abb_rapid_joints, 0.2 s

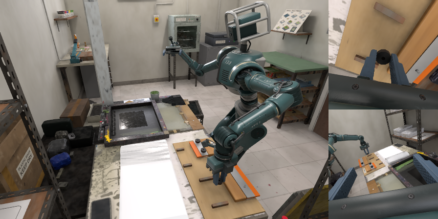R joints 45 41 -1 91 -55 88 -42, 467 -229 375, 7 100 -7, 100 -7 -5, 110. L joints 50 107 -75 82 105 -69 94, 242 672 77, 0 0 -100, -86 -50 0, 26. Torso joints 364. Base. Camera 406 1254 701, 7 -88 -47, -100 -7 -2
T_ROB_R: MoveAbsJ [44.9,41.0,-1.2,91.4,-54.7,88.1,-41.7], vmax, fine, tool0;
T_ROB_R: g_MoveTo 110.0;
T_ROB_L: MoveAbsJ [50.1,107.1,-75.0,82.4,104.6,-68.6,94.4], vmax, fine, tool0;
T_ROB_L: g_MoveTo 25.7;
Set_torso [364.1];
Set_base [0.0,0.0,0.0];

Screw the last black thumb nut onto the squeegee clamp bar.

T_ROB_R: MoveAbsJ [44.8,41.0,-1.2,91.4,-54.7,88.1,-41.8], vmax, fine, tool0;
T_ROB_L: MoveAbsJ [49.0,114.1,-80.0,89.0,107.8,-63.1,115.8], vmax, fine, tool0;
T_ROB_L: g_MoveTo 0.4;
Set_base [0.2,0.1,0.0];
